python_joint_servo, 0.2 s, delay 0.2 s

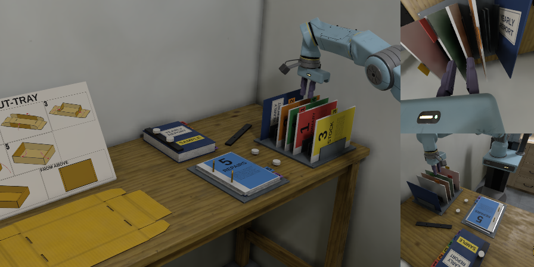R joints 9 64 -18 31 -14 103 45, 752 -155 1000, 3 2 -100, 100 -8 3, 21. Torso joints 515. Base. Camera -179 1120 1531, 68 -60 -41, -65 -76 3
arm.servo_j([0.150, 1.110, -0.316, 0.543, -0.253, 1.800, 0.777])
arm.gripper.move(0.021)
torso.move(0.515)
base.move(0.000, 0.000, 0.000)

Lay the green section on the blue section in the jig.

arm.servo_j([0.173, 1.116, -0.305, 0.533, -0.258, 1.771, 0.696])
